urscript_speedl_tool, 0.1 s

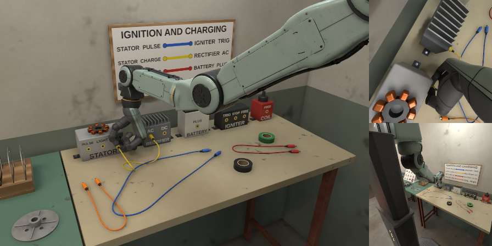R -231 525 919, -65 71 -28, 70 70 14, 0, tips 20 44 127, 25 67 131, 8 54 76, -13 52 67. Base. Camera 562, 0 42 91, 100 -1 0

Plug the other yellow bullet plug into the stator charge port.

speedl(in_tool([-0.003, -0.003, -0.010, 0.00, 0.00, 0.00]), a=5)
rq_move(255)
set_thumb([0.000, 0.000, 0.000])
set_index([0.000, 0.000, 0.000])
set_middle([0.000, 0.000, 0.000])
set_ring([0.000, 0.000, 0.000])
set_base([0.000, 0.000, 0.00])
